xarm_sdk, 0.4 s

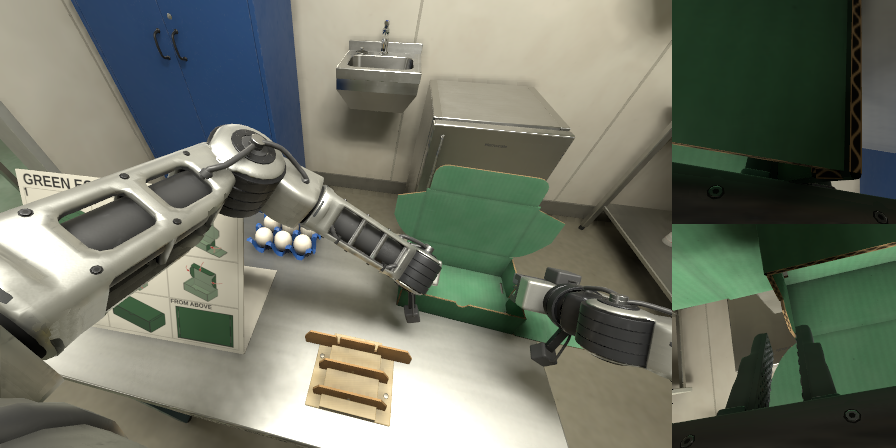R 497 -254 83, 77 0 -64, 0 100 0, 20. L 522 -28 25, 65 0 -76, 1 100 1, 9. Base. Head 16 45. Camera 116 23 529, 68 19 -70, 27 -96 0
right.set_servo_cartesian([496.9, -254.2, 83.5, -179.8, 50.2, -179.7])
right.set_gripper_position(155)
left.set_servo_cartesian([522.2, -27.9, 25.0, 179.2, 40.4, 179.2])
left.set_gripper_position(68)
base.move(0.0, 0.0, 0.0)
head.move(15.8, 44.9)

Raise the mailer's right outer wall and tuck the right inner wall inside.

right.set_servo_cartesian([494.0, -318.5, 93.1, -180.1, 35.8, -179.8])
left.set_servo_cartesian([523.4, -28.7, 19.0, 179.2, 40.4, 179.2])
left.set_gripper_position(0)
base.move(0.0, 0.1, 0.0)
